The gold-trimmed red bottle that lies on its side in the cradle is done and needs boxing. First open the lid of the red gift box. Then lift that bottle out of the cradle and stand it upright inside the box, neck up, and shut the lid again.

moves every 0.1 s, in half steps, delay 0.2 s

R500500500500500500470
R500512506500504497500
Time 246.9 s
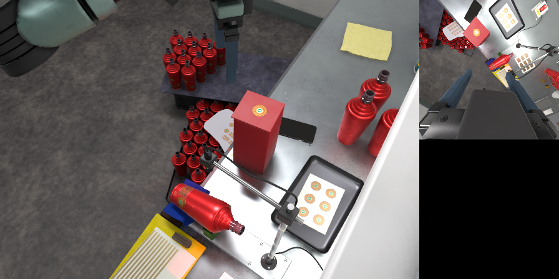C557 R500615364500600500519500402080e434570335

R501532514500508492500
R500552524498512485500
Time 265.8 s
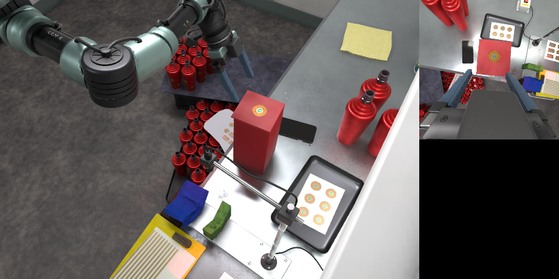C557 R512670399538590480452500412080e454600346

R495482509
hold
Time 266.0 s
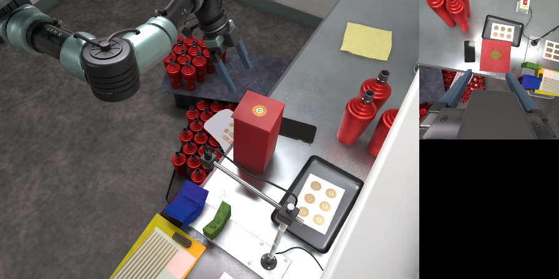C557 R511665401538590480452500412080e455598347

hold
hold
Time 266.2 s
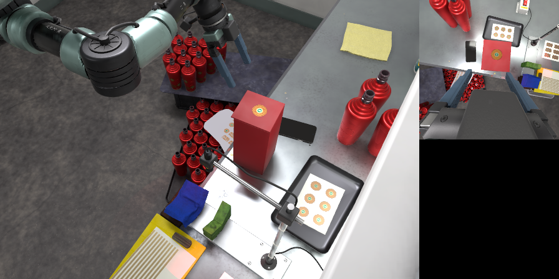C557 R510662403538590480452500412080e455596347

hold
hold
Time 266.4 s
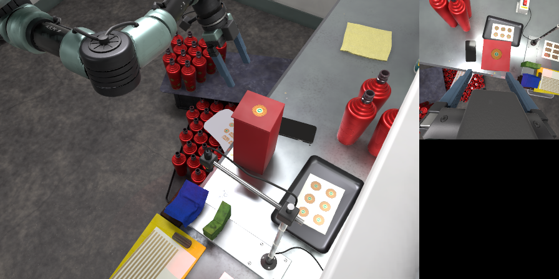C557 R510662403538590480452500412080e455596347

hold
hold
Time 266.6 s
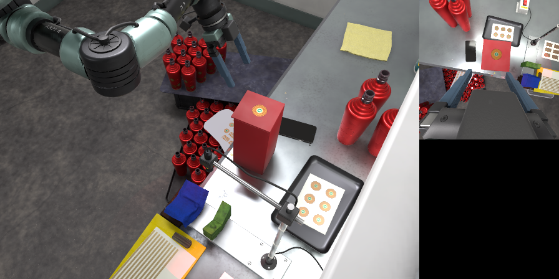C557 R510662403538590480452500412080e455596347

hold
hold
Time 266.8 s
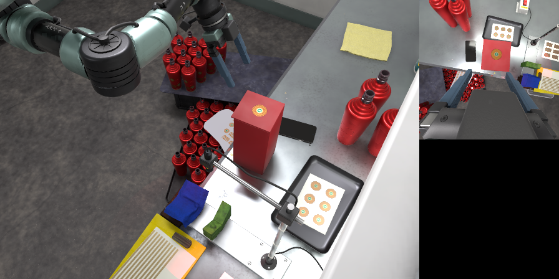C557 R510662403538590480452500412080e455596347

hold
hold
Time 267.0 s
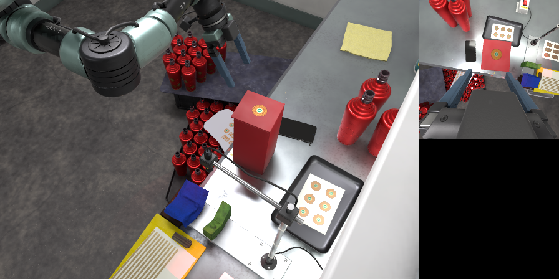C557 R510662403538590480452500412080e455596347

done
